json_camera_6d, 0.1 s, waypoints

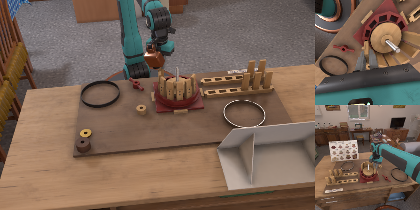R 16 -173 1527, 4 75 66, 90 25 -34, 11. Camera 1049, -4 -75 -66
{"arm": {"position": [0.016, -0.173, 1.527], "rotation": [0.424, -0.616, 0.664, 0.905, 0.252, -0.343], "gripper": 0.011}}

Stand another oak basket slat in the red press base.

{"arm": {"position": [0.015, -0.171, 1.529], "rotation": [0.425, -0.615, 0.665, 0.904, 0.252, -0.345], "gripper": 0.000}}
